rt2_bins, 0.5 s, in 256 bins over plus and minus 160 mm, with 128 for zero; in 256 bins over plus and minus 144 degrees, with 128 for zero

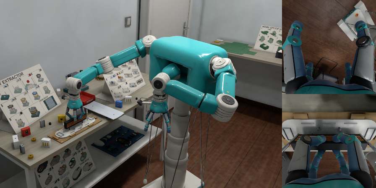R 587 -290 68, 0 -1 -100, -85 52 -1, 24, tips 0 -18 122, 19 0 122, 0 19 122, -19 0 122. L 439 224 217, 0 0 -100, 0 -100 0, 126, tips 0 73 123, 73 0 123, 0 -73 123, -73 0 123. Base. Camera 1304 1055 912, -61 -68 -41, -75 66 4

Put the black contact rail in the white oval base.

0 128 128 118 128 128 128 236 128 128 128 128 128 128 128 128 128 128 128 128 128 128 128 128 128 128 0 128 128 128 128 128 128 128 128 128 128 128 128 128 128 128
